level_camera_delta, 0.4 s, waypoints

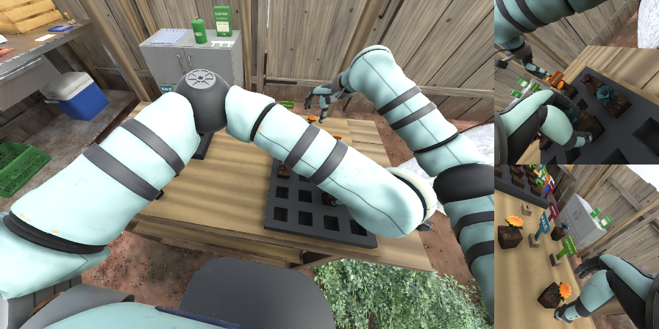R 213 356 457, 0 100 0, -36 0 93, 63, tips 12 1 105, 18 77 105, 3 77 105. L 206 384 178, 0 100 0, -19 0 -98, 29, tips 12 -17 104, 17 -58 105, 3 -58 105. Base. Head 10 46. Camera 466, -2 82 58, 100 3 0

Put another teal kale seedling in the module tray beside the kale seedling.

R500500500500500500501t500500500i500500500m500500500 L501523500500500500485t502489498i500507498m500504499 B500500500 E499500
